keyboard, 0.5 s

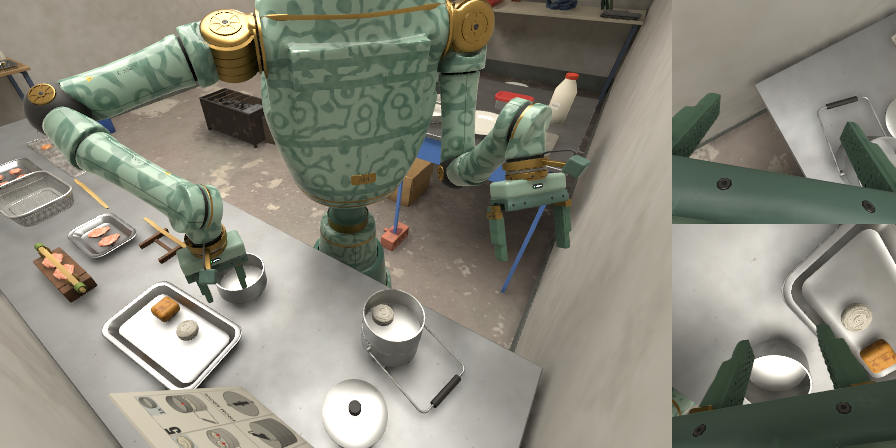R -235 548 436, 0 100 1, -87 1 -49, 58. L 331 429 422, 14 82 -55, -97 1 -23, 110. Base. Camera 699, -2 66 75, 100 2 0

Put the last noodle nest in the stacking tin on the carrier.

R> a102 f34 w4 e4
